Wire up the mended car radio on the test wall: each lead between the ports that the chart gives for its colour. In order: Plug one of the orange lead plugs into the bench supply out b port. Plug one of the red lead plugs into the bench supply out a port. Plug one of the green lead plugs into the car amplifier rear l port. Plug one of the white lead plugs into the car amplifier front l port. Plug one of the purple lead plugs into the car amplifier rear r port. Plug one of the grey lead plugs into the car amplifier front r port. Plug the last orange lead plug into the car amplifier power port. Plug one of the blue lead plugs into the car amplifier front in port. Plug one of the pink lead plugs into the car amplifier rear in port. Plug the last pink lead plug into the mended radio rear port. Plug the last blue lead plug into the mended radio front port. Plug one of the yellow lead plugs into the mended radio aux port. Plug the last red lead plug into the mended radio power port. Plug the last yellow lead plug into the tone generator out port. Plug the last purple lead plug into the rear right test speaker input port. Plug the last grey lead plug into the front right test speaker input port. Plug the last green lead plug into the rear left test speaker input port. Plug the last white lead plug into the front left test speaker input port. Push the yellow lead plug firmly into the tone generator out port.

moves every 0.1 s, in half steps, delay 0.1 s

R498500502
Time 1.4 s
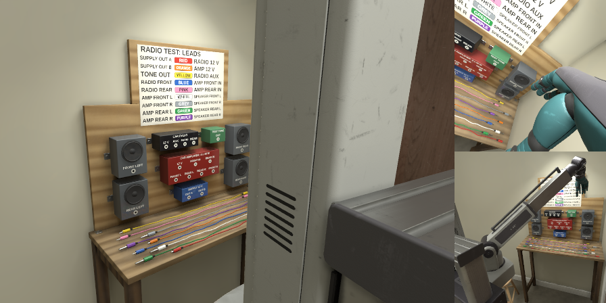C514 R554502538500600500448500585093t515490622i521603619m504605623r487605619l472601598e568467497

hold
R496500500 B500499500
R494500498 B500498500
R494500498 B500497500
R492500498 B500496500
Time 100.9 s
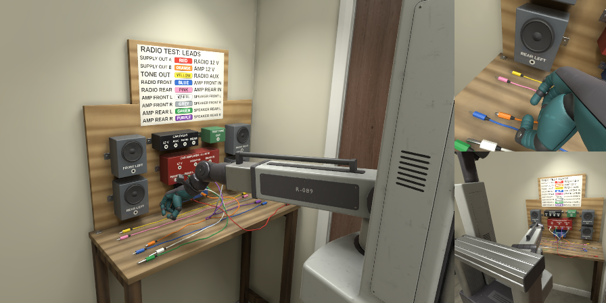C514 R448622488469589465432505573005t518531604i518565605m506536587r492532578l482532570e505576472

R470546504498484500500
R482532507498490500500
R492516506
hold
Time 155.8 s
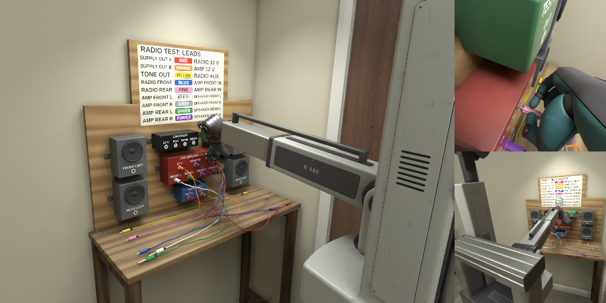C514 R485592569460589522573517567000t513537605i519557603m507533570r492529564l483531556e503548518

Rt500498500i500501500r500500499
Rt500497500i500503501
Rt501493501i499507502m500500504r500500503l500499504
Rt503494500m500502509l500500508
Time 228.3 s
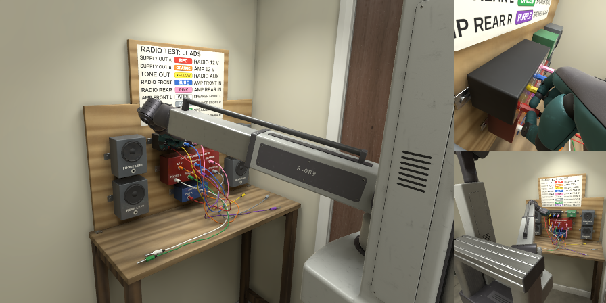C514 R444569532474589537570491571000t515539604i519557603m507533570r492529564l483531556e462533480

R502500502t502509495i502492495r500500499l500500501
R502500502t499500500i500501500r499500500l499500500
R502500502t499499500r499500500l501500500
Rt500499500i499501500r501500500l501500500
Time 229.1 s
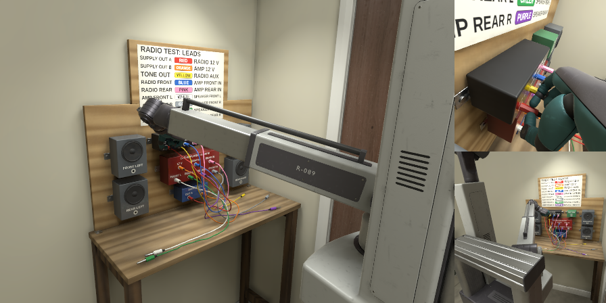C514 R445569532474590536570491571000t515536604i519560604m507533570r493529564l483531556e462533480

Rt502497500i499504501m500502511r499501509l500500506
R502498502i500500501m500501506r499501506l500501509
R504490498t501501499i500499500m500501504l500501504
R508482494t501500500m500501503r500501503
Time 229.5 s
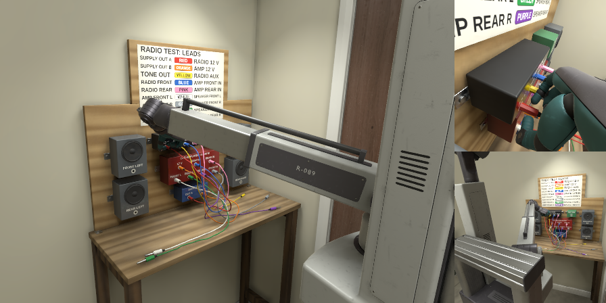C514 R445569532474590536570491571005t517530605i518566605m507534579r492529572l483531564e462533480

R521476483500502500500r500501503l500501502
R537474474498502502500m500501503r500501503
R562478469496504504500m499501503r500501503l500501505
R586488471494506504500m499501503
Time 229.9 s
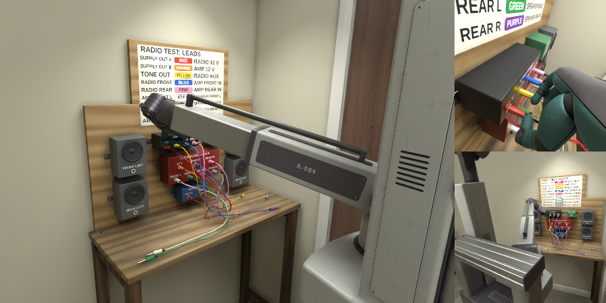C514 R451563527474590536571493570005t518530605i518566605m507535583r491531576l482532567e470528474

R599496487494506504500t500500499m500501503l500500502
R604500506492506504500m500501503l500500501
R601508524492508504500
R596514535492508504500
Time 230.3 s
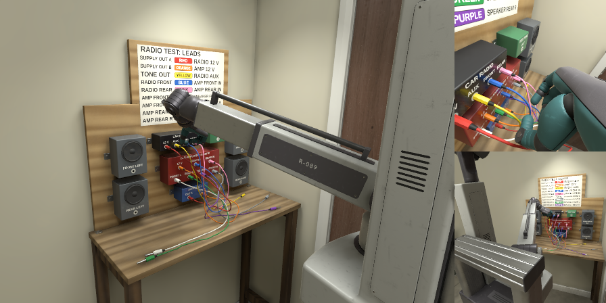C514 R470562524473590533574498568005t518530604i518566605m506536586r492531578l482532570e486527474

R592520545490508503500
R587526553490510505500
R579534558490510505500
R575540562490510505500
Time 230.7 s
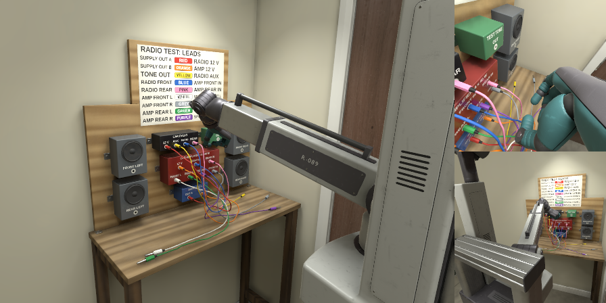C514 R490567533471591528578505563006t518530604i518566605m506536587r492531578l482532570e504528483

R569546566490510505500
R562552567490510505500
R556558567490510505500
R548566567490510505500
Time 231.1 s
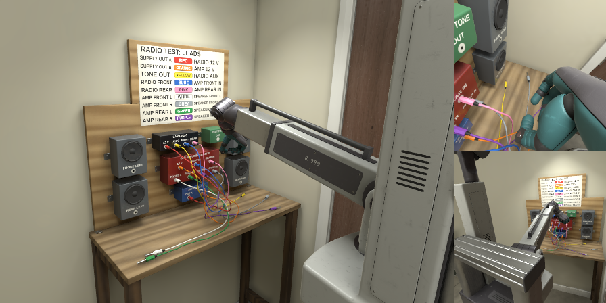C514 R507579549468592522582515555006t518530604i518566605m506536587r492531578l482532570e518537502

R538570568490510505500
R530574566490510505500
R523580561490508505500
R515584559492508506500
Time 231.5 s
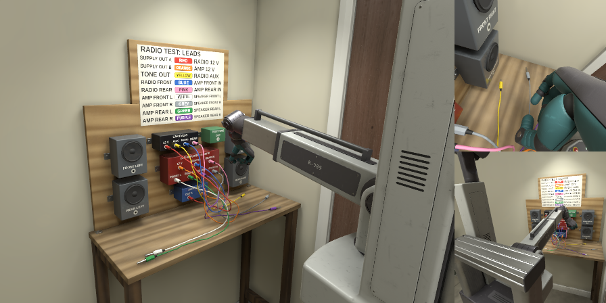C514 R515595563465592517585523547006t518530604i518566605m506536587r492531578l482532570e524549519

R507586556492508506500
R499588552492508506500
R491590548492508504500
R488592545494508504500
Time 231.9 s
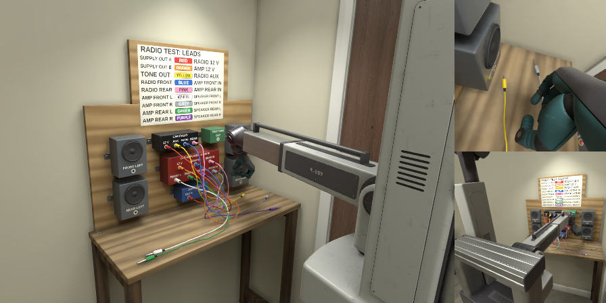C514 R515615575462592513586530541006t518530604i518566605m506536587r492531578l482532570e523565534

R484590541494506504500
R478584537496504504500
R478566531498502502500
R481548523
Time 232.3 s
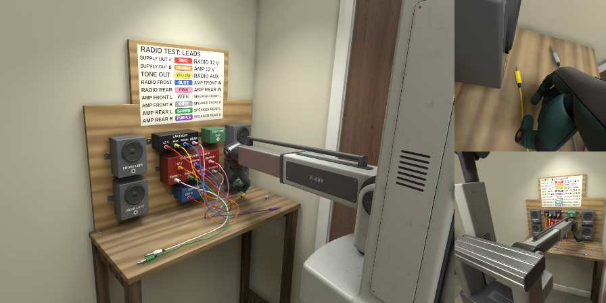C514 R511634584460591510587534536006t518530604i518566605m506536587r492531578l482532570e519580544

R487534513
R496526506
R506518496
R515512487
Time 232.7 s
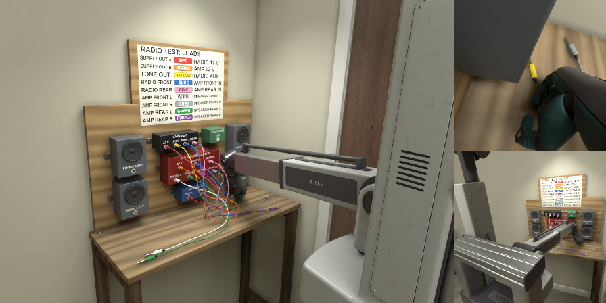C514 R509642586460591510587534536006t518530604i518566605m506536587r492531578l482532570e518585545

R523506475
R530500468
R534500464
R534500464
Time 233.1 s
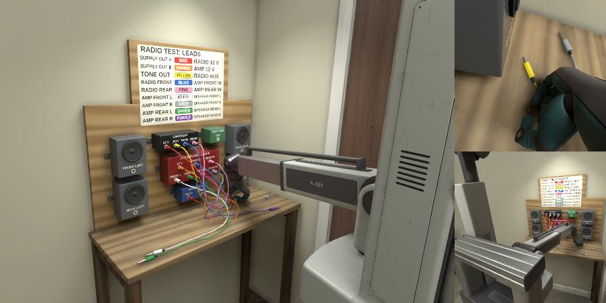C514 R513643581460591511587534536005t518530604i518565605m506536587r492531578l482532570e522586541

R528500471
R519500481
R511500491
hold
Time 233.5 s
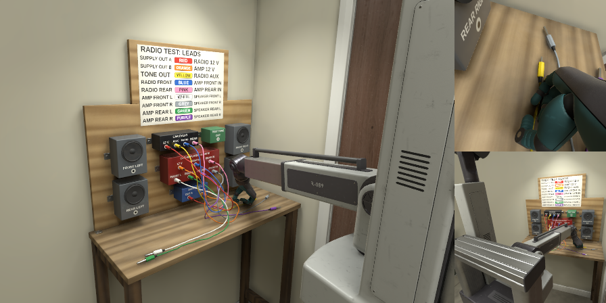C514 R519643574460591511587534536005t518530604i518565605m506536587r492531578l482532570e528585533

hold
hold
hold
hold
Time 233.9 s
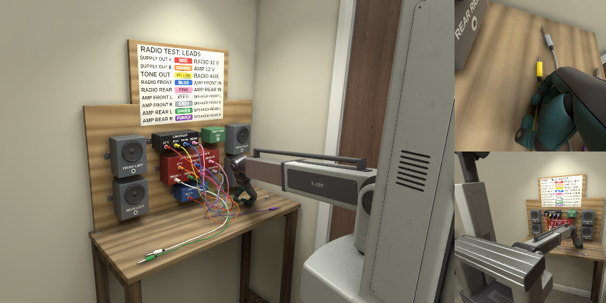C514 R520643574460591511587534536005t518530604i518565605m506536587r492531578l482532570e528585533

hold
hold
R498494502
R498486502500502500500
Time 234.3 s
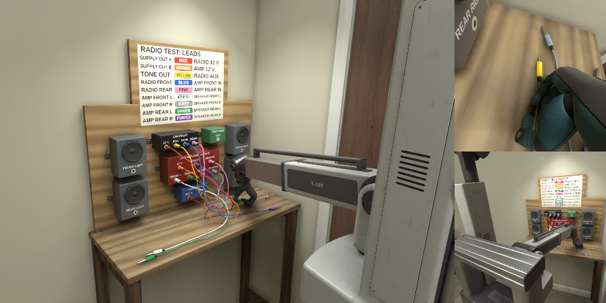C514 R519643574460591511587534536005t518530604i518565605m506536587r492531578l482532570e528585533

R502478504500506498500
R504472504502510498500
R508470504502516496500
R512472507504522494500
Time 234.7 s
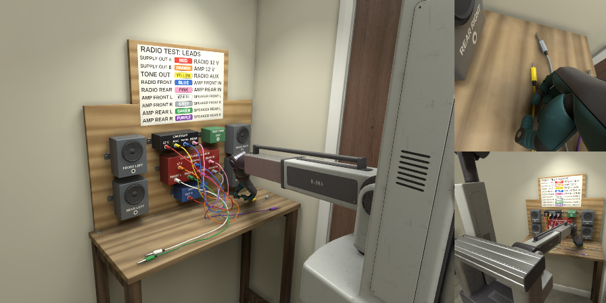C514 R520636575463592515590532529005t518530604i518565605m506536587r492531578l482532570e526580534

R514480507504526492500
R516484505507530490500
R516488505507532490500
R516490507507534490500
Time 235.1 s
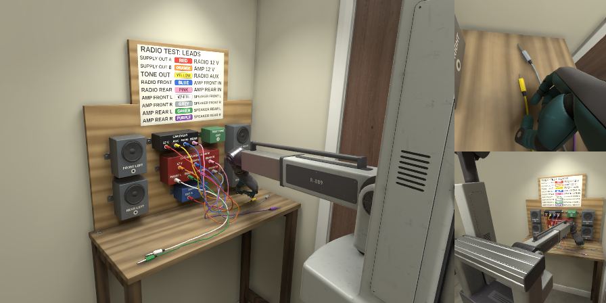C514 R523633576472593525596526512005t518530604i518565605m506536587r492531578l482532570e524578535

R516492507505534490500
R516492505504532492500
R516494507506532492500
R518496507507532490500
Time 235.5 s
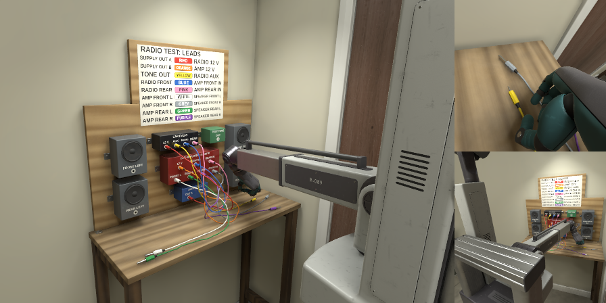C514 R528631578487593536597519485005t518530604i518565605m506536587r492531578l482532570e519579539

R518498507505532490500
R518502507505532490500
R516508505504530492500
R514510505504524494500
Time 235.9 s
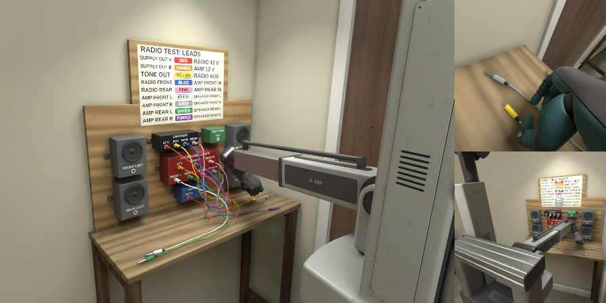C514 R532631579501592540593514465005t518530604i518565605m506536587r492531578l482532570e517580543

R510510505504516496500
R506508502502510496500
R502504502500506498500
hold
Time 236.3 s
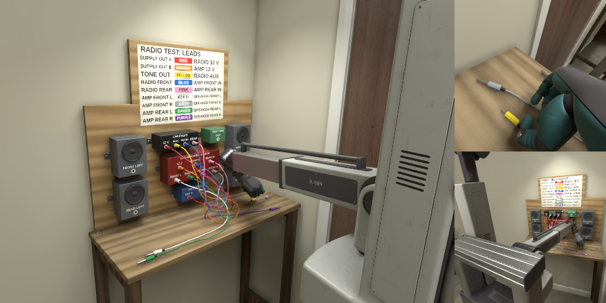C514 R534633580509590542588512455005t518530604i518565605m506536587r492531578l482532570e515583547

hold
hold
R502512508500502502500
R501524516502506504500
R503536524504510506500
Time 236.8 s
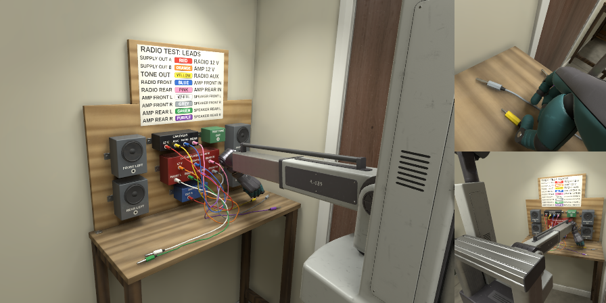C514 R534634580509590542588513454005t518530604i518565605m506536587r492531578l482532570e515584548

R503542526504510508500
R501540518504506506500
R502532508
R502522502
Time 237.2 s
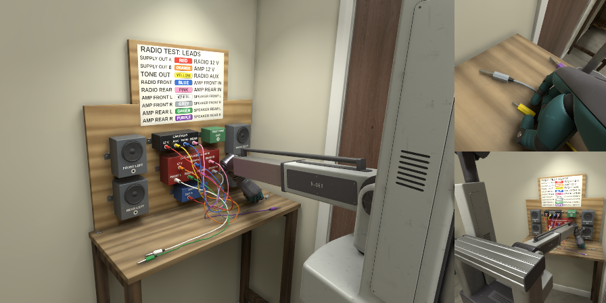C514 R534642585507590544584518449005t518530604i518565605m506536587r492531578l482532570e517591553

R500514500
Rt500503500i500499502
Rt500505500i500498502
Ri500498502
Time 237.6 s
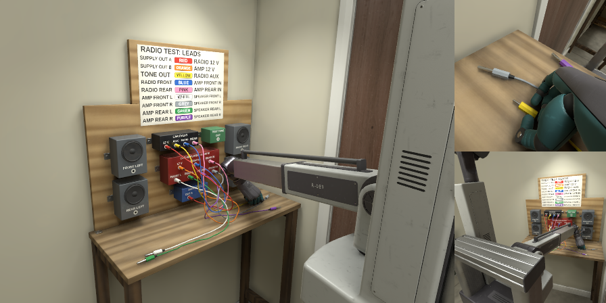C514 R535644585507590544584518449002t518532604i519561602m506536587r492531578l482532570e517593553

R498508504t500504500i500498502
Rt500499500i499502503
Rt501510494i501492496m500499498r500499497l501500499
Rt503522486i504482488m500498496r500499496l501499496
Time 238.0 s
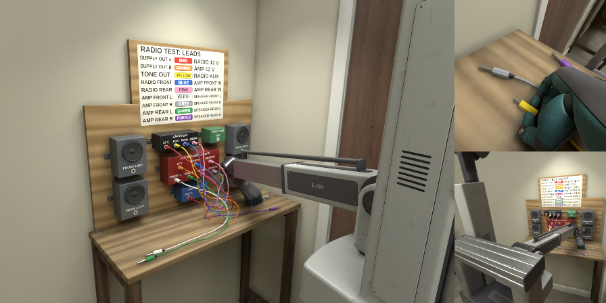C514 R534645585507590544584518449000t518534604i519558602m506536587r492531578l482532570e517593553

Rt504529479i506477481m500498496
R500504502t504528479i506477481m500498496r500499496l502499496
R500500502m500498496r500499496l502500496
R500494502m500498496r500499496l501500496
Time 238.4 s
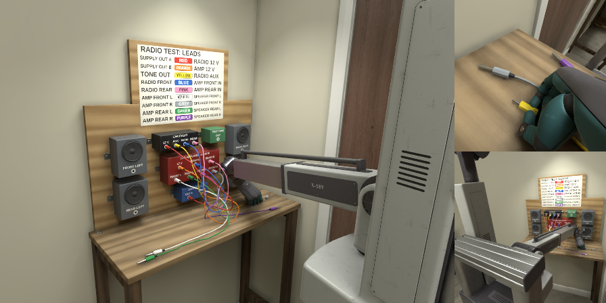C514 R534645585507590544584518449000t518537603i519556602m506534582r492530574l483531565e517592553

R500486502t504527477i506477479m500499496r500499496l501499496
R502474500t505525478i506478480m500499496r500499496l500499496
R504464498t504522482i505480484m500499496r500499496l500500496
R504464498t503518486i504484488m500499496r500499496l500500496
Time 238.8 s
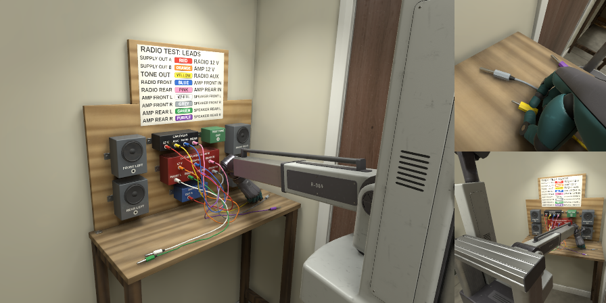C514 R534640585507590544584518449000t517538604i519557603m506532577r492529570l484530560e517588552

R504470496t503514490i503487491m501499496r500500496l500500497
R504478498t502513491i502488492m501499496r500500496
R502490500m500500497r500500496l500501499
hold
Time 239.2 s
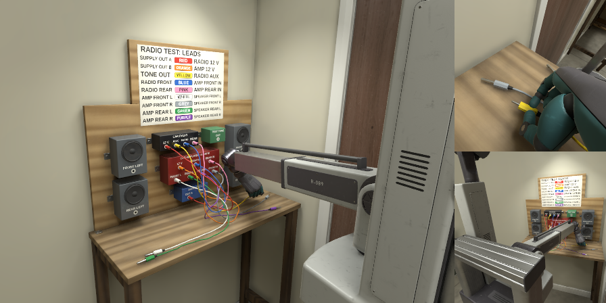C514 R535635585507590544584518449000t517538604i520557603m507531572r492528565l483530556e518584552

hold
Ri501488492m500501499l501500502
R502494498
R506484492500496500500
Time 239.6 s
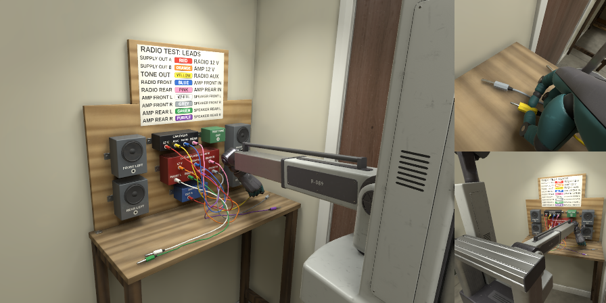C514 R535635585507590544584518449000t517538604i521557603m507531571r492528564l483531555e518584552

R509468486498488498500
R509448478498482496500
R508432472498474496500
R502424470498468496500
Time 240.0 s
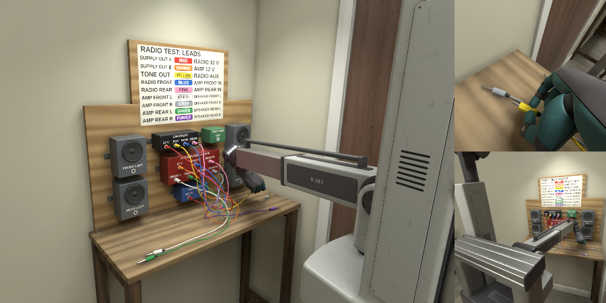C514 R537625581504590544589516458000t517538604i519557603m507532570r492528564l484531556e520574543

R496422472498466494500
R487424475498464494500t503515490i503487491l500500501
R481430479498464494500t504518487i504485489
R477434483498464494500t504520484i504482486
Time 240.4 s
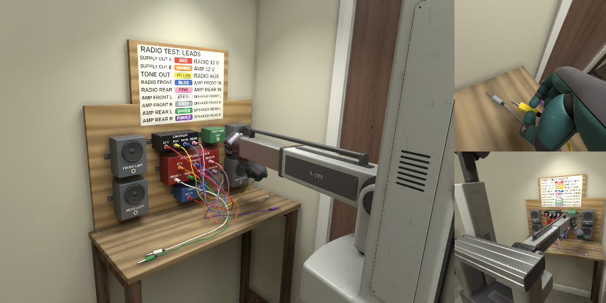C514 R535608574496591542598512483000t517538604i519557603m507532570r492528564l483531556e521560531

R471440484498462494500t504523482i505480484r500501499
R467442486498462494500t505525479i506479481
R465442488500464494500
R462444490498464494500t504521483i505482485m500500499r500500497l500500499
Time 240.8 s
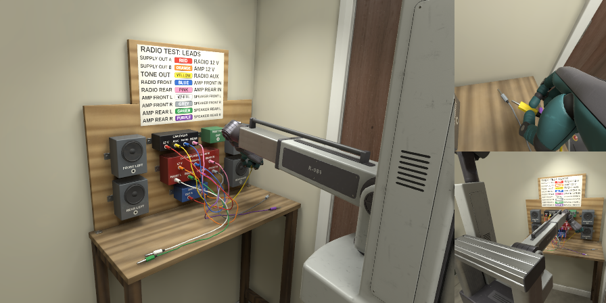C514 R529596571490591539599508508000t518538604i519556603m507532570r492529564l483531556e520552524

R458444492498464496500t502517487i503485489m500500498
R452444495498464496500t502515489i503487491m500500499
R446446499498464494500t501513491i502489492r500500499l501500501
R438446503498464494500t502515490i503487491
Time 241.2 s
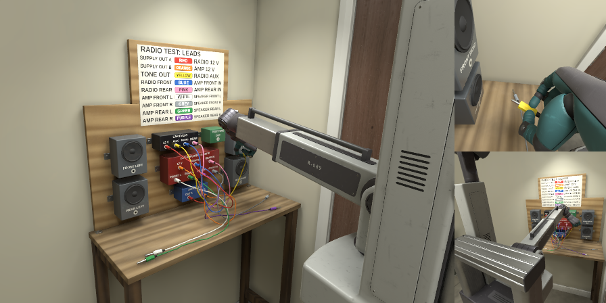C514 R519583568483593534593504535000t518538604i520556603m507532569r492529562l483531555e516542518

R436452507498466496500t502517487i503485488m500500501l501500502
R437460511500472498500i503485489
R451474513500480498500r499500500
R465484514500486498500t503520485i504482486
